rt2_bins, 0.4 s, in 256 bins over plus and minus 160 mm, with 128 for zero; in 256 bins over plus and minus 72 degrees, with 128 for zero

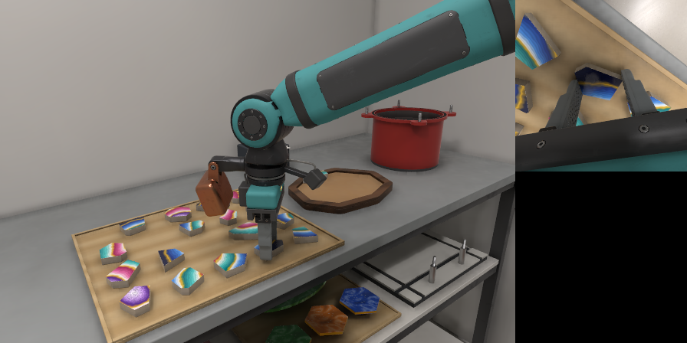R 456 202 26, 0 0 -100, -65 76 0, 50. Camera 23 556 359, 74 -58 -33, -63 -78 -4

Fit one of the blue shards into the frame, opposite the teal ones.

0 129 112 149 128 128 128 163
